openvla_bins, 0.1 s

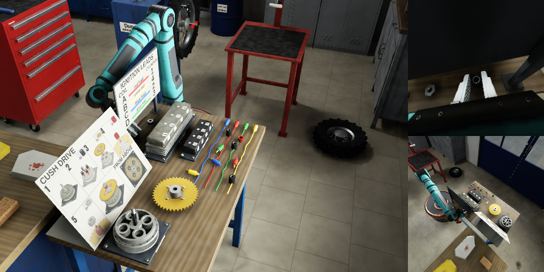R -298 -19 1667, 72 66 20, -33 58 -74, 25. Base. Camera 1055, 0 -79 -62

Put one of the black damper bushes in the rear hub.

120 124 129 128 128 128 1 128 128 128
